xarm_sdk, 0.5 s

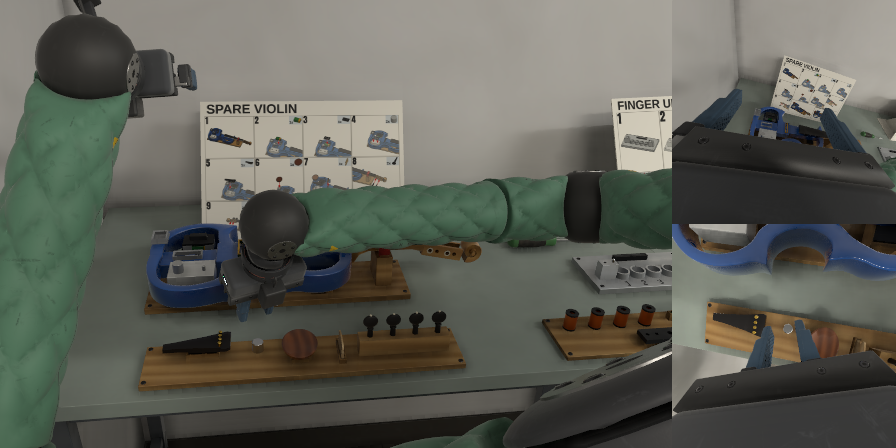R 743 183 941, 43 0 -90, -1 -100 0, 30. L 806 291 1284, 85 -39 -36, -40 -92 6, 110. Base. Camera 16 451 1503, 77 -43 -47, -48 -88 1
right.set_servo_cartesian([743.4, 183.0, 941.4, 180.0, -25.3, -0.5])
right.set_gripper_position(235)
left.set_servo_cartesian([805.5, 290.9, 1283.7, 170.3, -68.7, -14.5])
left.set_gripper_position(850)
base.move(0.0, 0.0, 0.0)

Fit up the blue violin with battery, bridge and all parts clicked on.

right.set_servo_cartesian([739.0, 181.0, 919.4, 180.4, -25.1, -0.2])
left.set_servo_cartesian([806.1, 291.3, 1283.2, 170.5, -68.7, -14.6])
base.move(0.0, -0.1, 0.0)
